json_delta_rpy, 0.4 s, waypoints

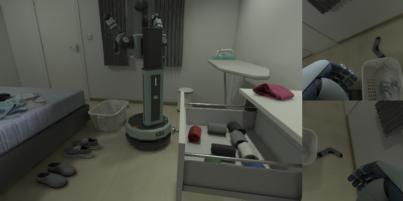R 475 -149 954, -26 0 -97, 97 0 -26, 44, tips 13 11 105, 18 68 105, 3 68 105, -10 68 102. L 472 149 957, -26 -1 -97, -97 0 26, 44, tips 13 -11 104, 18 -68 105, 3 -68 105, -11 -68 102. Base. Camera -1551 809 1066, 83 -45 -32, -48 -88 0

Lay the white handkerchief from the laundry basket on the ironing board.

{"right": {"position": {"x": 0.3, "y": 0.4, "z": 0.0}, "thumb": {"thumb_x": 0.1, "thumb_y": -0.3, "thumb_z": 0.0}, "index": {"index_x": 0.0, "index_y": 0.2, "index_z": 0.0}, "middle": {"middle_x": 0.0, "middle_y": 0.1, "middle_z": 0.0}, "ring": {"ring_x": 0.0, "ring_y": 0.2, "ring_z": 0.0}}, "left": {"position": {"x": 0.3, "y": 0.4, "z": -0.2}, "rotation": {"roll": -0.1, "pitch": 0.0, "yaw": 0.0}, "thumb": {"thumb_x": 0.0, "thumb_y": 0.6, "thumb_z": 0.0}, "index": {"index_x": 0.0, "index_y": 0.2, "index_z": 0.0}, "middle": {"middle_x": 0.0, "middle_y": -0.5, "middle_z": -0.8}, "ring": {"ring_x": 0.0, "ring_y": 0.2, "ring_z": 0.0}}, "base": {"forward": 62.2, "left": -45.0, "turn_left": 14.7}}
